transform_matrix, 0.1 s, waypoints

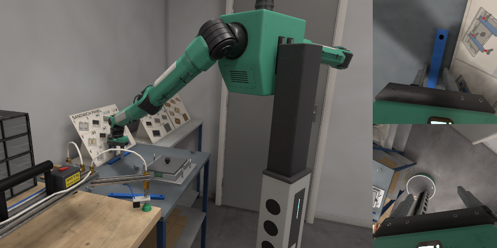R 285 -488 462, 0 0 -100, -35 -94 0, 110. L 710 328 15, 0 0 -100, 88 48 0, 40. Base. Camera -576 971 550, 72 -65 -24, -67 -75 2
right matrix: 0.938 -0.348 -0.005 0.285 -0.348 -0.938 0.003 -0.488 -0.006 -0.001 -1.000 0.462; gripper: 0.110
left matrix: -0.476 0.880 0.002 0.710 0.880 0.476 0.000 0.328 -0.001 0.002 -1.000 0.015; gripper: 0.040
base: 0.000 0.000 0.000

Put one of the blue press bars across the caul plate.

right matrix: 0.938 -0.347 -0.010 0.285 -0.347 -0.938 0.004 -0.488 -0.011 0.000 -1.000 0.462
left matrix: -0.476 0.879 0.002 0.710 0.879 0.476 0.001 0.328 0.000 0.002 -1.000 0.015; gripper: 0.000
base: 0.000 0.000 0.001
